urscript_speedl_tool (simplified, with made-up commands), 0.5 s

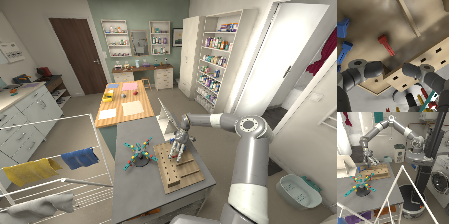R 76 767 555, -22 96 -17, -32 -24 -92, 29, tips 0 -27 158, 30 123 158, 0 25 160, -30 125 157. Base. Camera 1738, 0 58 81, 100 0 0

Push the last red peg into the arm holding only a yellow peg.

speedl(in_tool([0.007, -0.007, 0.020, 0.11, 0.05, -0.41]), a=5)
rq_move(208)
set_thumb([0.000, 0.000, 0.000])
set_index([0.000, 0.000, 0.000])
set_middle([0.000, 0.000, 0.000])
set_ring([0.000, 0.000, 0.000])
set_base([0.000, 0.000, 0.000])
